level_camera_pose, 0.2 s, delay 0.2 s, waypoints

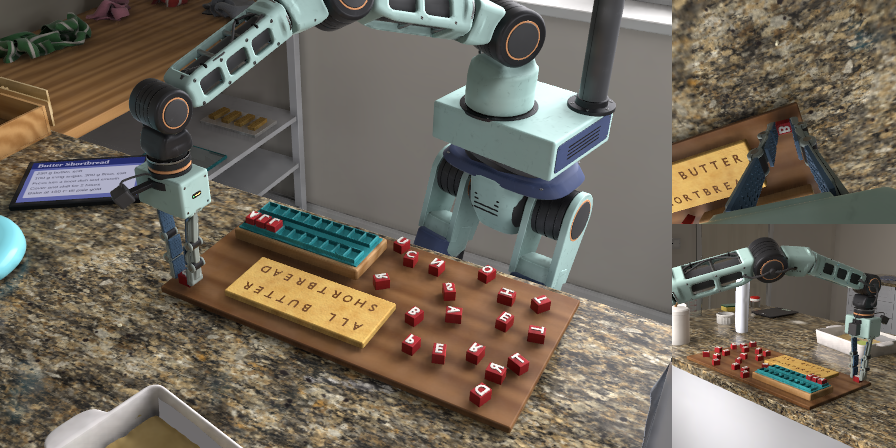R -253 742 1007, 0 100 0, -82 0 57, 23. Base. Camera 785, -1 55 83, 100 2 0
R437686502500600500418500557023 B500500500

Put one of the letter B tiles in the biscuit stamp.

R438683502500600500418500557017
